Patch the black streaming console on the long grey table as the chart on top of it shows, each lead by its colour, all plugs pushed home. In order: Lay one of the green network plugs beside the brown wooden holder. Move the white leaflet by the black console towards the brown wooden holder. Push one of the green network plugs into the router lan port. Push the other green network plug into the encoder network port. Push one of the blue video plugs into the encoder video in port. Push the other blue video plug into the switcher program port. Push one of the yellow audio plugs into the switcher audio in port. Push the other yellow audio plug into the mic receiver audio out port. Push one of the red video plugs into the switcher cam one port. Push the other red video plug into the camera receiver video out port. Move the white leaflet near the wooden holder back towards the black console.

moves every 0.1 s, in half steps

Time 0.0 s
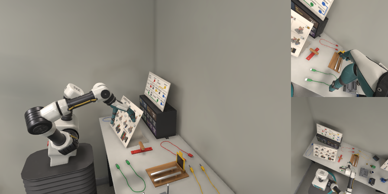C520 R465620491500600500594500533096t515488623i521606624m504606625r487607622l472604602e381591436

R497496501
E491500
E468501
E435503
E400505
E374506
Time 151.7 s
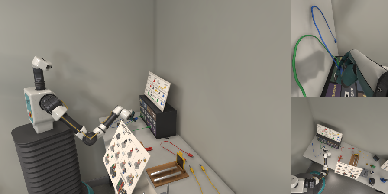C520 R474686623559568544453484587008t518530608i518561609m506545563r490543555l478542550e395680542

B510494471
hold
hold
hold
hold
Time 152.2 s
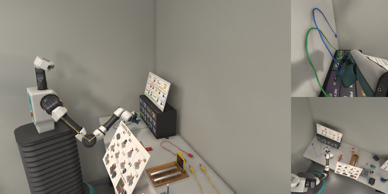C520 R478685615562568541458485589008t518530608i518561609m506545563r490543555l478542550e396680538

hold
hold
hold
hold
hold
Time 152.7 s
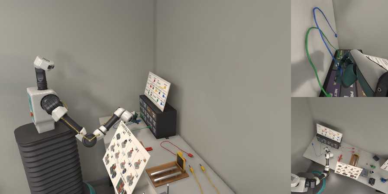C520 R478686615561568541458484589008t518530608i518561609m506545563r490543555l478542550e396680538

hold
R504494489496500501500
R512490477491502501500
R526486456486504504500
R537486437482504504500
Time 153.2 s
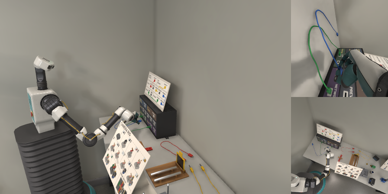C520 R481685611561571536459489591008t518530608i518561609m506545563r490543555l478542550e398678537

R552490417482508504500
R561494411485510501500
R559502415490510499500
R553506427495510496500t499510494
R537506447498508495500
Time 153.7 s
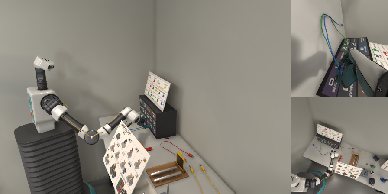C520 R496685589562574523466499594008t518530608i518561609m506545563r490543555l478542550e405669528

R524500466
R510498484499502497500
hold
hold
R497494501501500498500
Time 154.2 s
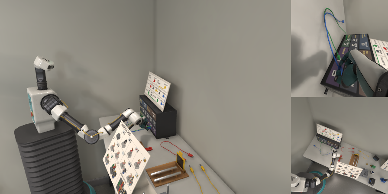C520 R500686584564574521468500595008t517530608i518561609m506545563r490543555l478542550e406667526

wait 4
R496496501
hold
hold
hold
R497504501
R499514502497502501500
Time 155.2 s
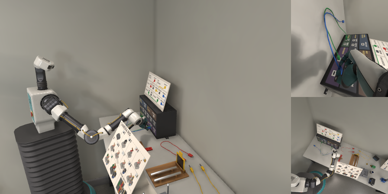C520 R500686584565573522468500595008t517530608i518561609m506545563r490543555l478542550e406668526

R501526504497504503500
R504530506497506501500
R506532506497506501500
R508526507
R511516506
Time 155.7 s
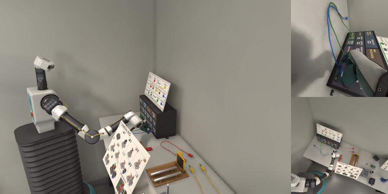C520 R502694586564575517472502596008t517530608i518561609m506545563r490543555l478542550e405670531

R511506506
R513498505
R511496506
R507496505
R505496504
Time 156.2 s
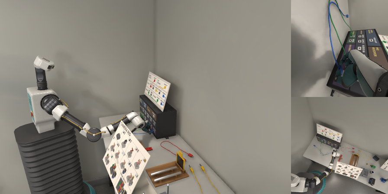C520 R505696587564575517472502596008t517530607i518561609m506545563r490543555l478542550e407668535

Ri503488493
Rt500512493i503486492
Rt500514492i503484491
Rt500516492i502483490
Rt500517490i503481488
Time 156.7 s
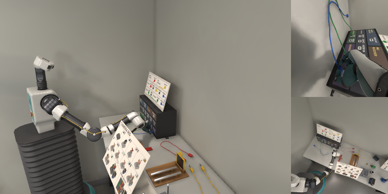C520 R505696587564575517472502596008t518530607i519561609m506545563r490543555l478542550e408667536

Rt501519489i504480487
Ri503480487
hold
hold
Rt501521487i505478485
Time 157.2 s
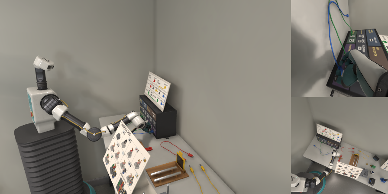C520 R505696587564575517472502596008t518530607i518561609m506545563r490543555l478542550e408667536

Rt501522486i505477484
R503494499500498500500t501523486
R504494499500494500500
R506492502500492500500
R508492503
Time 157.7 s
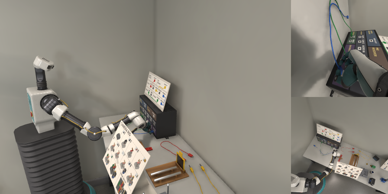C520 R506696587563575519469502595008t518530608i518561609m506545563r490543555l478542550e409666536

R505494504500496500500
hold
hold
R509494503501496498500
R513494505501492498500
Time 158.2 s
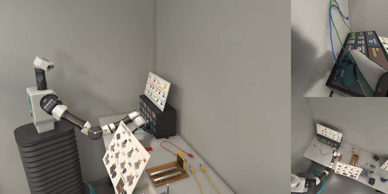C520 R506696587562575521466502594008t518530608i519561609m506545563r490543555l478542550e410665537

R517492506501492498500
R519494507501494498500
R514496507t501523486
hold
hold
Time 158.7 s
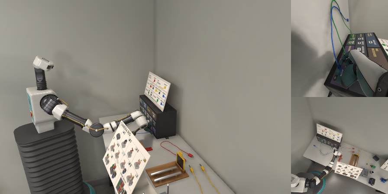C520 R507695587562575524462502592008t520530607i519561609m506545563r490543555l478542550e412661540

R504496501500504500500
R498496499500508500500
R492496497498510499500
R488496498500508500500
R488496498500506500500t501521487i504479486
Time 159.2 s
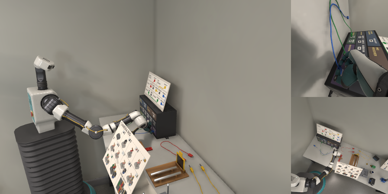C520 R507696587563575520467502594008t519530608i518561609m506545563r490543555l478542550e410665538

R488494498500502500500t501522486i504478485
Rt502523485i505477484
hold
hold
R497496501
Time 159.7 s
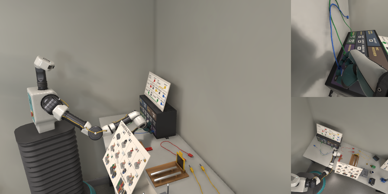C520 R507695587563575520468502595008t517530608i518561610m506545563r490543555l478542550e409665537

R503496503
R508494503t503521486i505478485
R511496504
Rt502523485i505477484
R506496500
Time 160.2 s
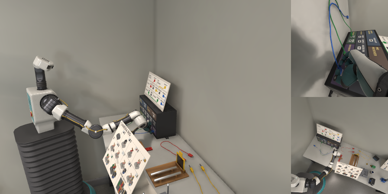C520 R507695587563575520468502595008t520530607i518561609m506545563r490543555l478542550e410664539

R501496498
R496496499
R496496499
R496496499
hold
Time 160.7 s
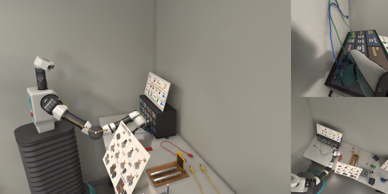C520 R507695587563575520468502595008t520530608i518561609m506545563r490543555l478542550e410665538

hold
Rt500513493i502487493
Rt501500500i500499500
Rt500498500i500502500
Rt500495500i500504500
Rt498490499i499512499m500499503r500499502l500499501
Rt498493499i499512498m500499506r500498506l501498505
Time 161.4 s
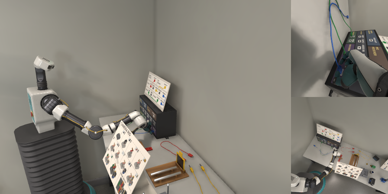C520 R507695587563575520468502595016t519525607i517567609m506545564r490543556l478542551e410665538

Rt498497499i499506499m500500506r500499504l500499504
Rm500500506r500497504l500500504
Rt499500500m500499505r500499505l501499504
Ri500499500m500499504
R494492500r500501503l501499503
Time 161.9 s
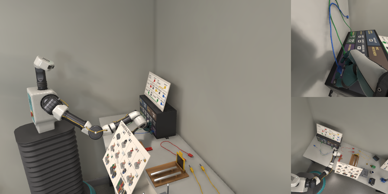C520 R507695587563575520468502595022t517521607i517572608m506543573r490540565l479539558e410665538

R491486497r500500502
R484476497502502501500
R475466500503504503500
R466462512506506506500
R460462524511510510500
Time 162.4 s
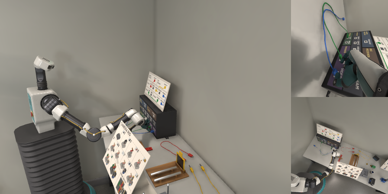C520 R502689588562576520471498596021t517521607i517572608m506543574r490540566l479539559e408667533

R457466538516516514500
R456472548521518518500
R456476554524520521500
R455476556526520522500
R456474553526518522500
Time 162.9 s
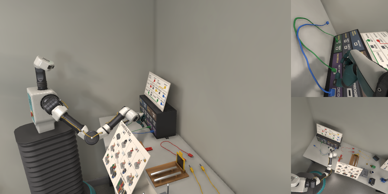C520 R491683601552581526490475596021t517521607i517572608m506543574r490540566l479539559e403673533

R456474546524516521500
R465478534518512515500
R475484523513508511500
R485490514508504507500
R494492506
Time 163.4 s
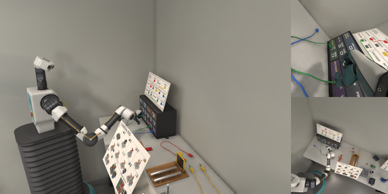C520 R484679608545583533501463593021t517521607i517572608m506543574r490540566l479539559e400676535

hold
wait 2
B498501504
B494503517
B487507535
B481510552
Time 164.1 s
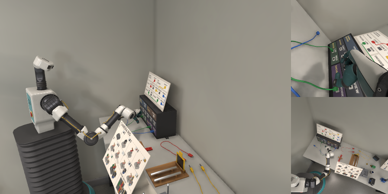C520 R480680616543583535497462593021t517521607i517572608m506543574r490540566l479539559e399676538

B476512562
B475512566
B476512563
B480510555
B485508541
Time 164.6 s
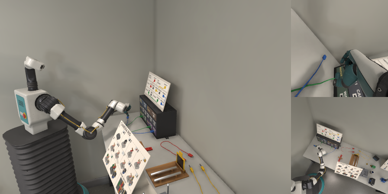C520 R453679648535583543477463590021t517521607i517572608m506543574r490540566l479539559e391676555

B491504523
hold
hold
hold
hold
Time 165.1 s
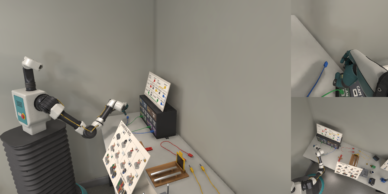C520 R449680654533583545473463589021t517521607i517572608m506543574r490540566l479539559e390676558

hold
hold
hold
hold
R499500502499504504500
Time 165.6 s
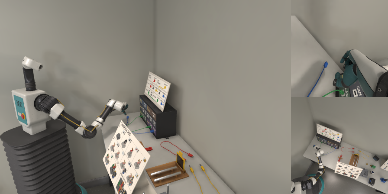C520 R448679654533583545473463589021t517521607i517572608m506543574r490540566l479539559e390676558

R500502503500510510500
R501508506500518517500
R502514507499526524500
R503518510499532532500
R503520510498536536500
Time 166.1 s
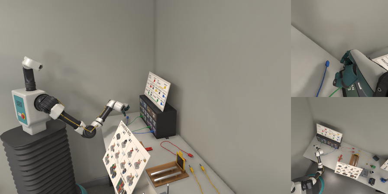C520 R449683655525589539496460592021t517521607i517572608m506543574r490540566l479539559e387678562

R502522511500540537500
R500522513501540536500
R499520514502540534500
R499516514502542534500
R498516516504542535500
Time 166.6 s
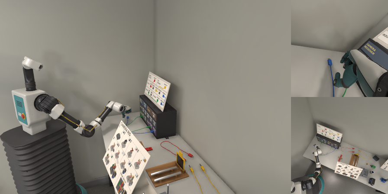C520 R449690658507594534541466585021t517521607i517572608m506543574r490540566l479539559e382680570

R497514518506542532500
R495514516507542530500
R495512516506540529500
R494512518507540528500
R493508520508542526500
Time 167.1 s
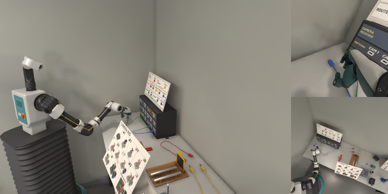C520 R448694663495592539576478562021t517521607i517572608m506543574r490540566l479539559e377681577

R490508520511542526500
R490506520511542526500
R490506520510542523500
R492502521512540521500
R491500518511536518500
